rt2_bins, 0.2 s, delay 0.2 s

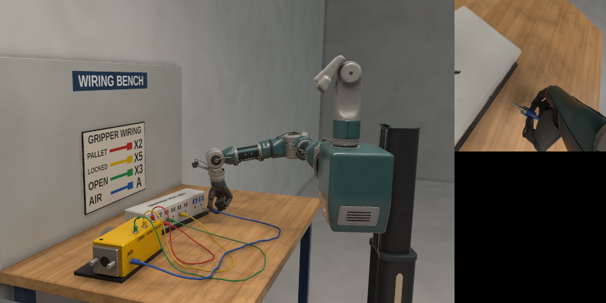R 453 -460 41, 22 45 -87, -49 -72 -49, 1, tips 18 35 105, 19 59 107, 7 45 63, -11 42 56, -22 42 51. Base. Camera 321 1263 575, 5 -99 -16, -100 -5 1

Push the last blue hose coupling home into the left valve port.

0 130 127 128 128 128 128 255 128 128 128 128 128 128 128 128 128 128 128 128 128 128 128 128 128 128
